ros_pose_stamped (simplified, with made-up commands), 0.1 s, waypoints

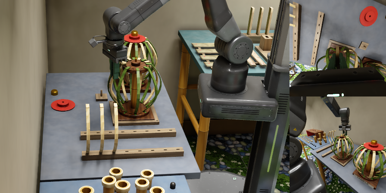R 523 136 953, -2 0 -100, 55 -84 -1, 10. Base. Camera 410 1807 1742, 0 -89 -46, -100 -2 5
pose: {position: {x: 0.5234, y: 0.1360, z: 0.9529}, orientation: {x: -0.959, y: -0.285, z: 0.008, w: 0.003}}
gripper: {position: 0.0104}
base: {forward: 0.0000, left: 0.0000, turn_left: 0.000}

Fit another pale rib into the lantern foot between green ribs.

pose: {position: {x: 0.5211, y: 0.1357, z: 0.9504}, orientation: {x: -0.959, y: -0.285, z: 0.008, w: 0.003}}
gripper: {position: 0.0004}
base: {forward: 0.0001, left: 0.0002, turn_left: 0.000}
